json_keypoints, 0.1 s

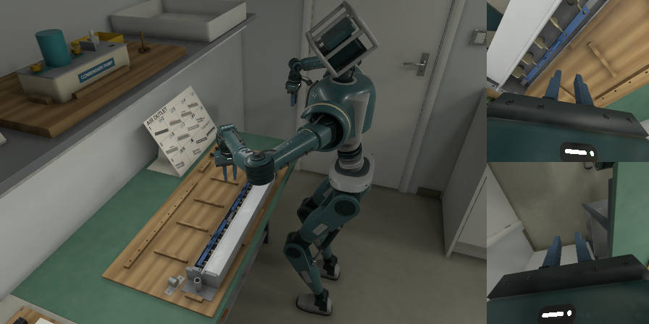R 313 -393 969, 0 -1 -100, 1 100 -1, 26. L 389 293 941, 0 0 -100, 85 52 0, 26. Base. Camera -115 1328 1828, 32 -75 -58, -93 -37 -3
{"right": {"points": [313.7, -391.9, 1089.1, 313.2, -415.7, 969.2, 313.6, -370.0, 968.9]}, "left": {"points": [389.3, 292.7, 1061.3, 408.6, 304.5, 941.2, 369.6, 280.6, 941.3]}, "base": [0.0, 0.0, 0.000]}

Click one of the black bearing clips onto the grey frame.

{"right": {"points": [313.6, -392.1, 1089.3, 313.1, -415.8, 969.4, 313.6, -370.1, 969.1]}, "left": {"points": [427.2, 246.1, 1061.2, 443.8, 261.4, 941.2, 410.1, 230.5, 941.3]}}
